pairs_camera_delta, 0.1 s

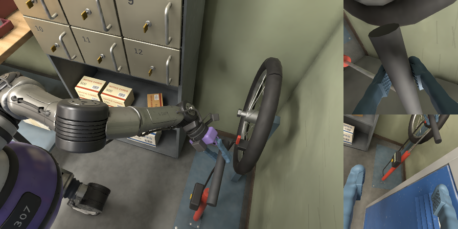R -211 362 477, 55 -23 80, 83 23 -50, 100. L 170 146 735, 66 70 27, 60 -28 -75, 23. Camera 1492, 0 -57 -82

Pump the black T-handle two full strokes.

R: position x=+4 y=+0 z=+1 rotation rx=+0.0 ry=-0.3 rz=+0.2 | L: position x=-2 y=+21 z=+31 rotation rx=+1.4 ry=-2.3 rz=+1.3 grip=-23
